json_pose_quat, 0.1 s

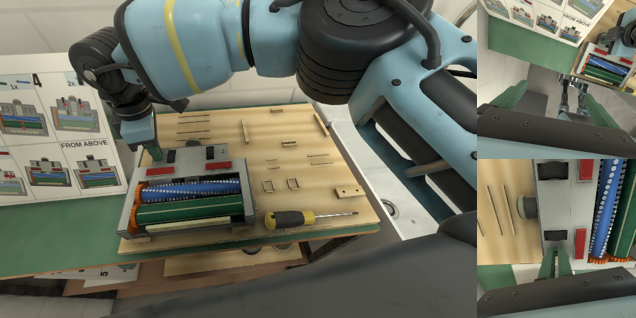R 509 112 78, -1 2 -100, -99 -10 1, 8. L 358 278 311, 0 0 -100, 0 -100 0, 110. Base. Head -12 52. Camera 199 -16 411, 60 -13 -79, -21 -98 0
{"right": {"position": [0.509, 0.112, 0.078], "rotation": [0.002, -0.742, 0.671, 0.010], "gripper": 0.008}, "left": {"position": [0.358, 0.278, 0.311], "rotation": [0.000, -1.000, 0.000, 0.000], "gripper": 0.110}, "base": [0.000, 0.000, 0.000], "head": [-0.210, 0.907]}

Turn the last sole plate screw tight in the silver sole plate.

{"right": {"rotation": [0.002, -0.768, 0.640, 0.009], "gripper": 0.023}, "left": {"position": [0.357, 0.278, 0.311]}}
